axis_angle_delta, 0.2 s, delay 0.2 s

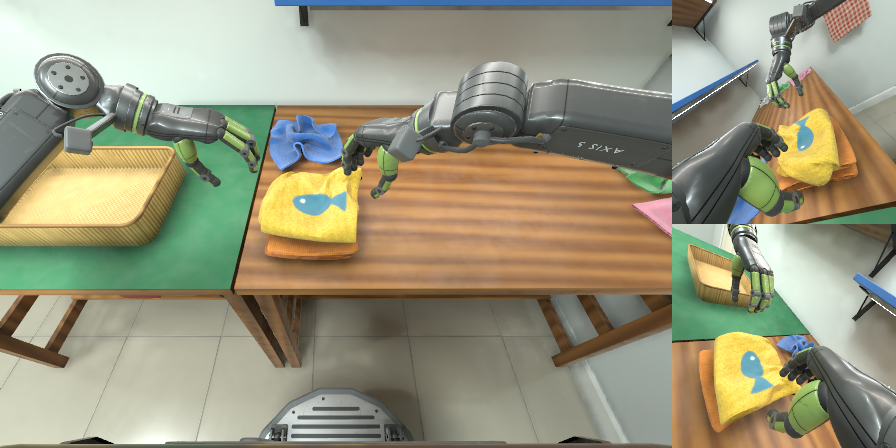R 458 -47 155, 4 18 -98, 76 64 14, 50, tips 15 17 124, 21 81 125, 4 83 125, -12 84 121, -27 85 109. L 480 180 154, 2 -31 -95, -19 93 -31, 58, tips 15 -10 125, 21 -83 125, 4 -83 125, -13 -83 121, -27 -85 109. Base. Head 0 52. Camera 98 1 490, 62 0 -78, 0 -100 0

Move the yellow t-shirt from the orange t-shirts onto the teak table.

right position: -1.0 0.7 -0.3; rotation: 0.00 0.46 -0.89 5.4; gripper: 5.8; thumb: 0.0 -0.7 0.0; index: 0.0 0.2 0.0; ring: 0.0 0.0 0.0
left position: -1.0 -1.7 -0.1; rotation: 0.21 0.23 0.95 13.4; gripper: 5.8; thumb: 0.0 0.0 0.0; index: 0.0 0.0 0.0; middle: 0.0 0.0 0.0; ring: 0.0 0.0 0.0; little: 0.0 -0.1 0.0
base: 0.0 0.0 0.0
head: 0.1 0.0
